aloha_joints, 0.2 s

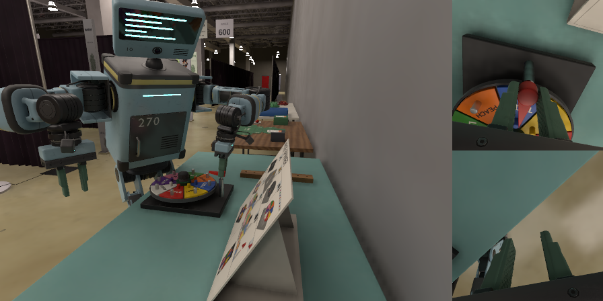R joints 101 75 -79 115 -92 92 32, 420 -393 169, 0 0 -100, 13 -99 0, 32. L joints 109 24 -96 96 93 -81 -71, 466 62 118, -9 -7 -99, 61 -80 0, 23. Torso joints 446. Base. Camera 1121 -467 433, -74 62 -27, 64 77 0
[1.907, 0.415, -1.679, 1.682, 1.621, -1.411, -1.232, 0.21, 1.766, 1.314, -1.371, 2.013, -1.609, 1.604, 0.566, 0.30, 0.446, 0.000, 0.000, 0.000]

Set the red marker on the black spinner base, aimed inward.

[1.893, 0.422, -1.673, 1.672, 1.630, -1.400, -1.251, 0.01, 1.766, 1.313, -1.371, 2.012, -1.609, 1.604, 0.566, 0.30, 0.446, 0.000, 0.000, 0.000]
